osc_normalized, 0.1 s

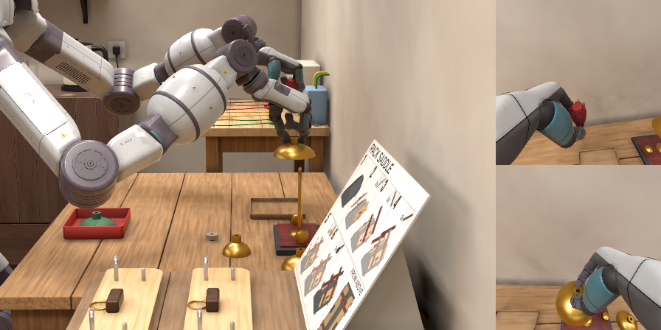R 826 -132 254, 17 37 -91, 91 -41 0, 6, tips 21 39 153, 24 76 155, 9 55 79. L 859 143 305, 5 -40 -91, -100 -9 -1, 0, tips 22 -45 153, 24 -74 154, 9 -56 78. Base. Camera 492 -1942 590, 12 97 -22, 99 -12 0

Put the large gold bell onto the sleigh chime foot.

[0.004, -0.102, -0.004, 0.000, 0.000, 0.000, 1.00, 0.000, 0.000, 0.000, 0.000, 0.000, 0.000, 0.000, 0.000, 0.000, 0.000, 0.000, 0.000, 0.000, 0.000, 0.000, 1.00, 0.000, 0.000, 0.000, 0.000, 0.000, 0.000, 0.000, 0.000, 0.000, 0.000, 0.000, 0.000]
